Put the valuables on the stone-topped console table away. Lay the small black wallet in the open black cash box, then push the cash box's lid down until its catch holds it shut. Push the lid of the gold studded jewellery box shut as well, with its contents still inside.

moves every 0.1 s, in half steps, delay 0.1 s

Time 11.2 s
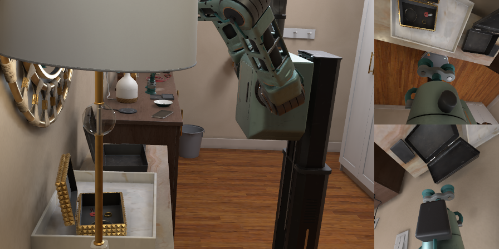C516 R437574679484598491480488403040e518491677 L477567570489599508491491599040e534501517

hold
R502504502498506502500
R504512504496516504500
R505522509493530505500
R509532513491544507500
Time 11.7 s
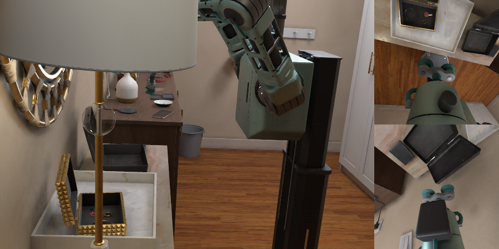C516 R437575680482598490473485405040e518490677 L477567570489599508491491599040e534501517

R510540517487556509500
R510546519485564510500
R510550521485566510500
R512550521485566510500
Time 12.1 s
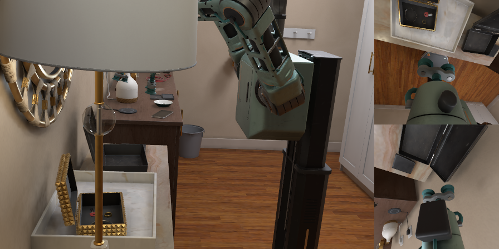C516 R439584683471595491439474426040e519490678 L477567570489599508491491599040e534501517

R512550521483568510500
R512550521481568510500
R512550521479566510500
R512550521477564510500
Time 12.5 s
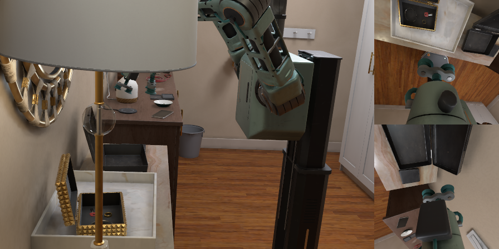C516 R442595688460592495414461467040e517490680 L477567570489599509491490599040e534501517

R510550521475564509500
R512552521473564509500
R512552521473564509500
R512552521473566507500
